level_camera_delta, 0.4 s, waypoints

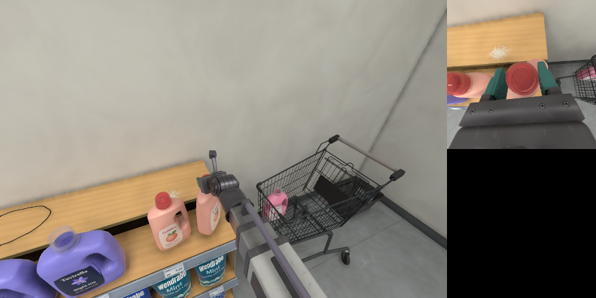R -65 531 547, -38 56 73, 89 0 46, 56. Base. Camera 1665, 0 57 82, 100 0 0

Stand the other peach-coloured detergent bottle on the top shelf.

R500527501501501500490 B500500500
